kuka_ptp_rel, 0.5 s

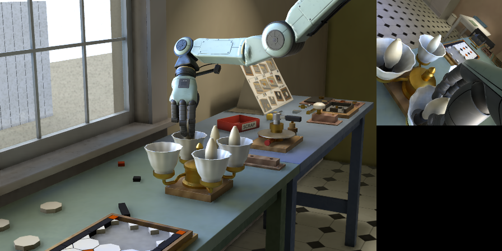R joints 42 39 49 33 -105 -115, 550 -296 959, 0 0 -100, 23 97 0, 24, tips 20 36 148, 30 79 150, 8 79 149, -13 49 77. Torso joints 819. Base. Camera 712 1388 1377, -9 -97 -23, -100 10 0

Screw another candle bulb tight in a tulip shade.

PTP_REL {A1 2.46, A2 -15.88, A3 26.76, A4 2.06, A5 15.37, A6 39.93}
GRIP(8.1)
SET_thumb({thumb_x -2.0, thumb_y -9.3, thumb_z 7.2})
SET_index({index_x 0.5, index_y 4.1, index_z 2.5})
SET_middle({middle_x 0.4, middle_y 3.3, middle_z 2.6})
SET_ring({ring_x 0.0, ring_y 1.4, ring_z -4.5})
